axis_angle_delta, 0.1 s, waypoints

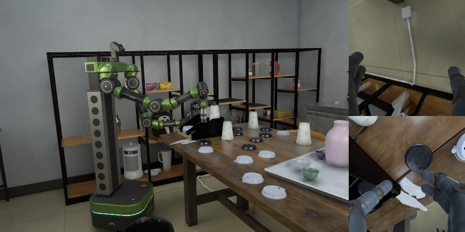R 757 -162 926, 0 0 -100, 0 -100 0, 45, tips 0 -32 145, 12 30 147, -12 30 147. L 545 390 565, 47 17 -87, -81 -31 -50, 126, tips 0 75 145, 12 -74 147, -12 -73 147. Base. Camera 958 -1989 1276, -22 96 -17, 98 22 -5

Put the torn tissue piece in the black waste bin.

right position: -1.5 -0.3 -1.0; rotation: -0.01 0.02 -1.00 6.1; gripper: 4.5; thumb: 0.0 0.0 0.0; index: 0.0 0.1 0.0; middle: 0.0 0.1 0.0
left position: 0.0 0.0 0.0; index: 0.0 0.0 0.0; middle: 0.0 -0.1 0.0
